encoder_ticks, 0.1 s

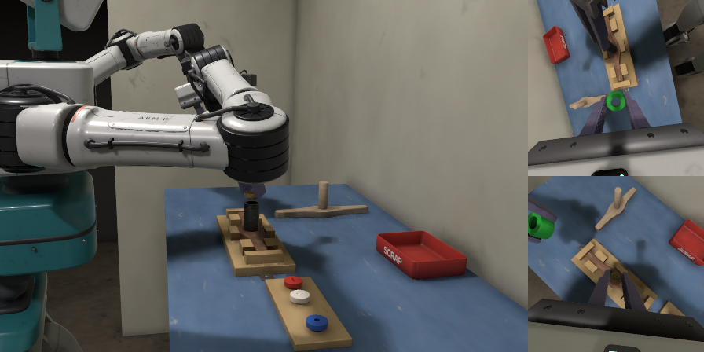R joints 88 31 -71 120 -103 95 60, 435 -48 121, 36 18 -91, 45 -89 0, 28. L joints 120 48 -97 121 -78 75 148, 431 117 171, 31 -24 -92, -91 22 -36, 41. Torso joints 297. Base. Camera 128 -975 375, 33 92 -23, 94 -33 2
3055,2396,1239,3419,875,3127,2733,28,3418,2592,947,3419,1164,2899,3733,41,297,0,0,2048

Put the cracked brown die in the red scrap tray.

3075,2403,1255,3392,893,3137,2705,19,3418,2592,947,3419,1164,2899,3733,31,297,0,0,2048
